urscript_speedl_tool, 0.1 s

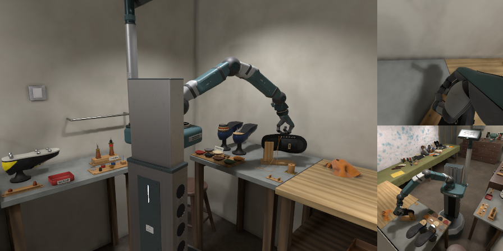R 561 336 1409, -29 94 20, 95 31 -7, 0, tips 18 38 106, 19 50 108, 7 45 64. Base. Camera 495, 0 19 98, 100 0 0

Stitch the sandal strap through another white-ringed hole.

speedl(in_tool([0.000, 0.000, 0.000, 0.00, 0.00, 0.00]), a=5)
rq_move(255)
set_thumb([0.000, 0.000, 0.000])
set_index([0.000, 0.000, 0.000])
set_middle([0.000, 0.000, 0.000])
set_base([0.000, 0.000, 0.00])
